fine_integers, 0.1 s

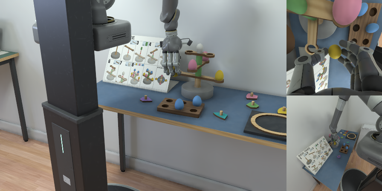R 532 -30 148, 3 -12 -99, -96 -29 1, 38, tips 0 -30 175, 30 23 177, 0 31 178, -30 23 177. Base. Camera -738 -926 668, 69 61 -39, 66 -75 -1
53238,-3010,14770,24590,-18179,1481,3822,0,-3009,17494,3034,2270,17674,0,3143,17839,-3034,2348,17738,0,0,0

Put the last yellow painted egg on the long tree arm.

57587,-1238,16157,24405,-18546,1425,2349,0,-2509,17359,3034,2305,17665,0,2351,17645,-3034,2323,17734,15,-1,0
